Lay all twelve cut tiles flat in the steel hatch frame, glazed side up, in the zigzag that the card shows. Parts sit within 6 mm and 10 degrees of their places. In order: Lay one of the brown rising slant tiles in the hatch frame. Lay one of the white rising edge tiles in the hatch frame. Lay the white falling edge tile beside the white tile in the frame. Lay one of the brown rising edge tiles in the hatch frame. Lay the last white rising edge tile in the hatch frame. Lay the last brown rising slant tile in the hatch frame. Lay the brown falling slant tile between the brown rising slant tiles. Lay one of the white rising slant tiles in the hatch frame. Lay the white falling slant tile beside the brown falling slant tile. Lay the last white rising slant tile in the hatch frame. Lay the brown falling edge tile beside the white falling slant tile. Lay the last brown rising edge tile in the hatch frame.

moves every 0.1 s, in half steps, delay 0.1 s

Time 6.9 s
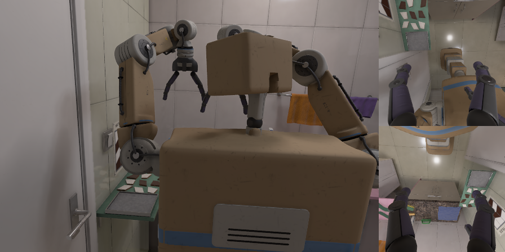C513 R533531447501600510400500506126t500426646i500574647e586495416 L498524470501599515600500494126t500575646i500426647e463489424

hold
B501499503
B502498508
L504498497 B503496514
B504494520
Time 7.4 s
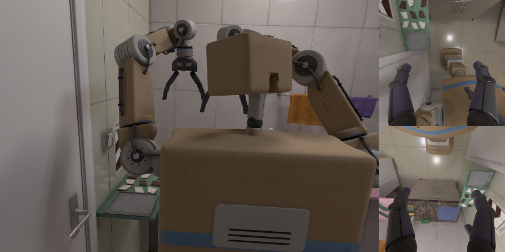C513 R533530447501600510400500505126t500426646i500574647e586495417 L498524470501599515600500495126t500575646i500426647e463489423

B506493526
B507492532
R504498497 B509490538
B510488544
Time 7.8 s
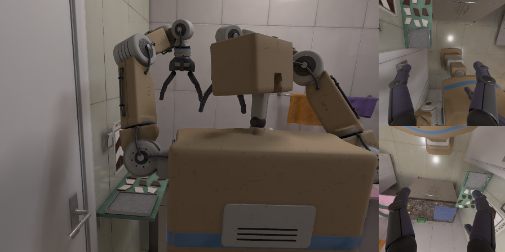C513 R531530449500600510400500498126t500426646i500574647e586495422 L495524469500599515600500502126t500575646i500426647e464489420

B511487548
B513485554
B514484559
B515483564
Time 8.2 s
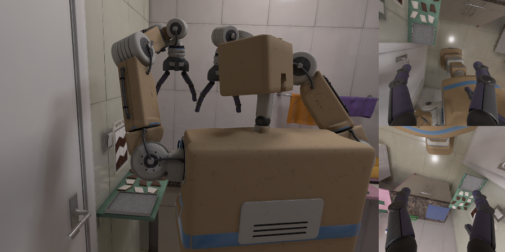C513 R528530451499600510401500483126t500426646i500574647e586495433 L489524466498599515599500517126t500575646i500426647e465489413

B516482568
B517481572
B517481574
B519479579
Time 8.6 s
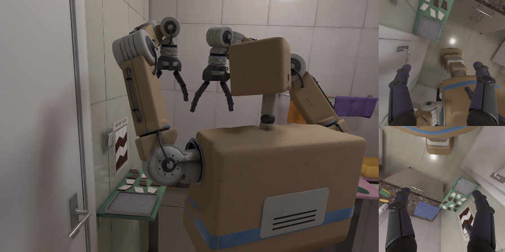C513 R522531454496600509408500462126t500426646i500574647e582495451 L480524459494599514592500538126t500575646i500426647e470489400

B519479580
B520478583
B520478585
B520478585
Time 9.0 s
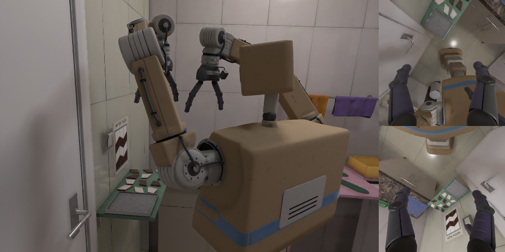C513 R516530455495600508418500443126t500426646i500574647e576495463 L474524451492599512582500557126t500575646i500426647e476489393

B521477587
B521477587
B521477588
B521478585
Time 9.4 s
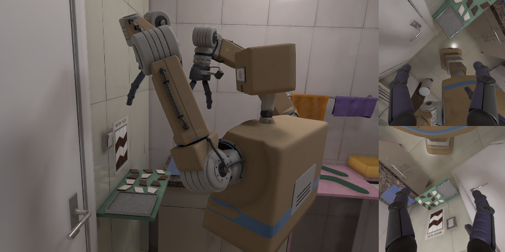C513 R508531454493600506435500424126t500426646i500574647e565495478 L469524440489599510565500576126t500575646i500426647e485489384

B521478584
B520478584
B519479581
B519479581
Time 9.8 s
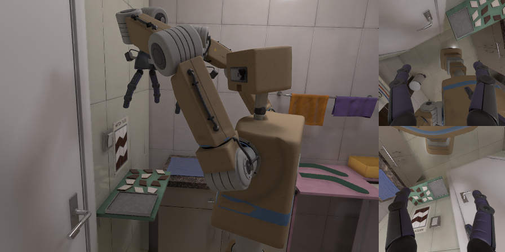C513 R501531452491600504456500410126t500426646i500574647e550495489 L467524429487599507544500590126t500575646i500426647e497489378

B519480577
B518480575
B517481571
B516482568
